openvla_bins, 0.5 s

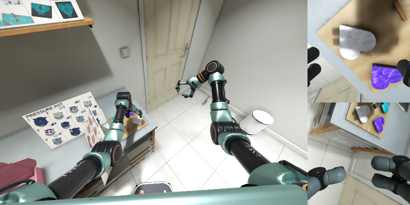R 173 -63 682, -60 46 65, -71 -69 -17, 28, tips 0 -23 130, 12 22 131, -12 23 131. L -162 101 822, 9 57 82, -99 0 10, 99, tips 0 59 145, 12 -58 147, -12 -58 147. Base. Head -3 48. Camera 1620, 0 -67 -75

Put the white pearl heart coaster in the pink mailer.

128 128 128 128 128 128 57 128 128 128 128 128 128 128 128 128 139 147 157 132 126 144 201 128 128 128 128 128 128 128 128 128 128 128 128 128 128
